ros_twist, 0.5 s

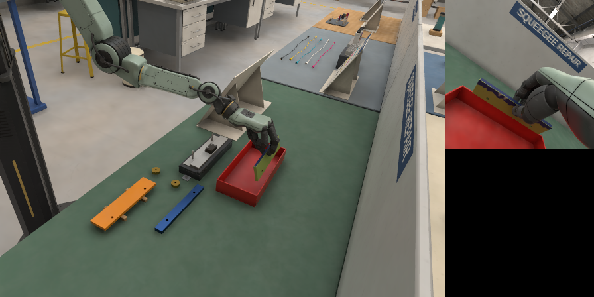R 655 -480 118, 29 -36 -88, 55 -69 47, 4, tips 20 45 148, 31 68 149, 8 68 149, -14 52 67. Base. Camera 118 -1179 712, 38 72 -57, 91 -41 10

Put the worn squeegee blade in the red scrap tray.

twist: {linear: {x: 0.000, y: 0.000, z: -0.097}, angular: {x: 0.00, y: 0.00, z: 0.00}}
gripper: {position: 0.000}
thumb: {thumb_x: -0.002, thumb_y: -0.026, thumb_z: 0.012}
index: {index_x: 0.000, index_y: 0.013, index_z: 0.005}
middle: {middle_x: 0.000, middle_y: 0.011, middle_z: 0.005}
ring: {ring_x: 0.000, ring_y: 0.000, ring_z: 0.000}
cmd_vel: {linear: {x: 0.000, y: 0.000}, angular: {z: 0.000}}
